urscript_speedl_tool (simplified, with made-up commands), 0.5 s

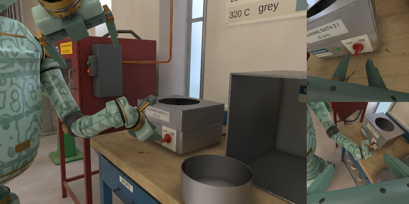R -139 -18 503, 8 61 79, 90 -38 20, 110. L 8 256 783, 49 52 70, 44 55 -71, 37. Camera 358, 0 18 98, 100 0 0

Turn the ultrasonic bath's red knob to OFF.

right: speedl(in_tool([-0.001, 0.000, 0.000, 0.00, 0.00, 0.00]), a=5)
right: rq_move(0)
left: speedl(in_tool([-0.003, 0.000, 0.136, 0.08, -0.11, -0.03]), a=5)
left: rq_move(168)
